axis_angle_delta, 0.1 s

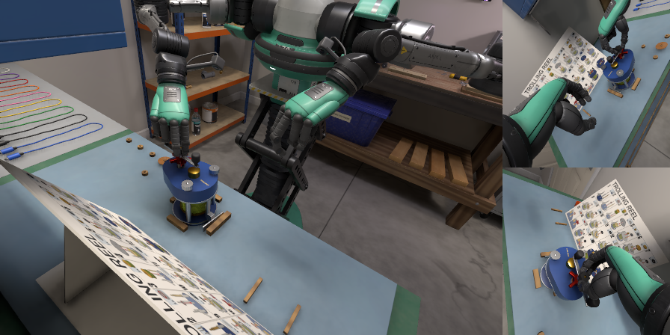R 516 -20 188, 1 1 -100, 70 71 2, 15, tips 16 32 124, 23 61 125, 6 63 125, -10 40 61, -21 40 55. L 439 210 262, 2 -2 -100, -86 51 -3, 33, tips 15 -23 124, 23 -71 126, 6 -71 125, -10 -40 66, -21 -39 60. Base. Camera 857 358 525, -70 -38 -60, -56 82 12

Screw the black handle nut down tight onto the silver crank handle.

right position: 0.1 0.1 0.0; rotation: 0.00 -0.02 -1.00 23.0; gripper: 0.0; thumb: 0.0 0.9 -0.2; index: -0.1 -0.5 -0.1; middle: -0.1 -0.7 -0.3; ring: 0.0 0.0 -0.3; little: 0.0 0.0 -0.2
left position: 0.0 0.0 0.0; gripper: 3.4; thumb: 0.0 0.0 0.0; index: 0.0 -0.1 0.0; ring: 0.0 0.0 0.0; little: 0.1 0.0 0.0
base: 0.0 0.0 0.0
